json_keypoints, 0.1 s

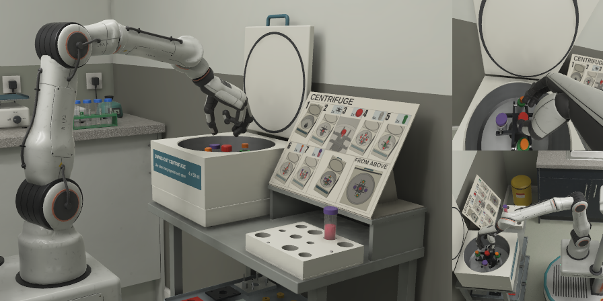R 676 194 248, 14 33 -93, 92 -40 0, 45, tips 21 33 177, 34 99 178, 9 99 178, -14 57 94, -30 55 85. Base. Camera -341 -1316 531, 55 81 -19, 83 -56 0
{"arm": {"points": [659.7, 154.5, 360.5, 646.8, 206.7, 248.4, 706.0, 180.7, 248.2], "thumb": [21.4, 33.4, 176.6], "index": [33.8, 99.5, 178.5], "middle": [9.2, 99.4, 178.1], "ring": [-13.7, 56.8, 93.7], "little": [-30.1, 55.3, 84.7]}, "base": [0.0, 0.0, 0.000]}

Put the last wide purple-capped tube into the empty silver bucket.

{"arm": {"points": [655.5, 101.4, 359.7, 644.5, 153.9, 247.6, 702.6, 125.9, 247.3], "thumb": [21.5, 33.3, 176.7], "index": [33.8, 100.0, 178.4], "middle": [9.2, 99.5, 178.1], "ring": [-13.8, 56.8, 93.8], "little": [-30.2, 55.9, 84.1]}, "base": [-0.1, 0.0, 0.000]}
